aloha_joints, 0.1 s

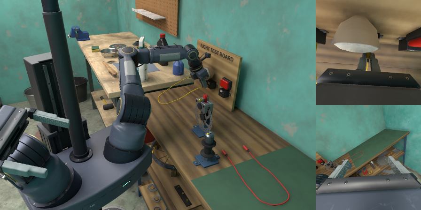R joints -18 -46 -16 131 29 47 131, 284 -175 355, 66 69 -29, 64 -72 -26, 110. L joints -28 -63 -71 87 -79 65 13, -9 748 99, 16 43 -89, 94 -34 0, 11. Torso joints 493. Base. Camera 711 -287 664, -63 60 -49, 69 73 0
[-0.487, -1.096, -1.246, 1.510, -1.383, 1.126, 0.228, 0.10, -0.311, -0.807, -0.274, 2.290, 0.512, 0.820, 2.288, 1.00, 0.493, 0.000, 0.000, 0.000]

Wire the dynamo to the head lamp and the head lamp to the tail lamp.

[-0.516, -1.093, -1.257, 1.478, -1.390, 1.117, 0.224, 0.00, -0.310, -0.806, -0.272, 2.291, 0.512, 0.818, 2.289, 1.00, 0.493, 0.000, 0.000, 0.000]
